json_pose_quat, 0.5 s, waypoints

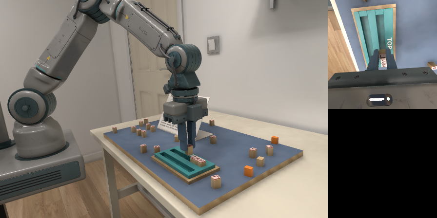R 410 -364 76, 0 1 -100, 100 7 1, 16. Base. Camera 109 -811 299, 46 86 -22, 87 -48 -7
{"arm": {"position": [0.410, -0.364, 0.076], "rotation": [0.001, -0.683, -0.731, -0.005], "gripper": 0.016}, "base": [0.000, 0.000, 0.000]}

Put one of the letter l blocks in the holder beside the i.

{"arm": {"position": [0.410, -0.364, 0.071], "rotation": [0.000, -0.683, -0.731, -0.004], "gripper": 0.000}}
